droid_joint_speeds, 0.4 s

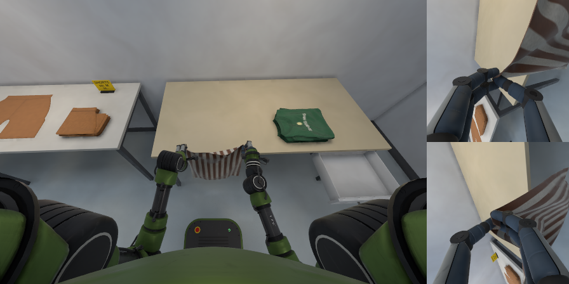R joints -16 -27 124 -77 -20 -98, 499 -170 1035, 79 2 -62, -61 13 -78, 0, tips 0 -7 143, 12 -2 144, -12 3 146. L joints -13 -15 131 0 -98 20, 489 155 1035, 85 2 -53, -52 -15 -84, 0, tips 0 2 141, 12 -6 145, -12 -2 143. Torso joints 723. Base. Head 0 57. Camera 101 0 1715, 54 0 -84, 0 -100 0

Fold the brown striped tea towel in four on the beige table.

[0.00, 0.00, 0.04, 0.11, -0.01, -0.12, 1.00, 0.000, 0.000, 0.000, 0.000, 0.000, 0.000, 0.000, 0.000, 0.000, 0.00, 0.02, 0.03, 0.00, -0.05, 0.00, 1.00, 0.000, 0.000, 0.000, 0.000, 0.000, 0.000, 0.000, 0.000, 0.000, 0.091, 0.000, 0.000, 0.000, 0.00, 0.00]
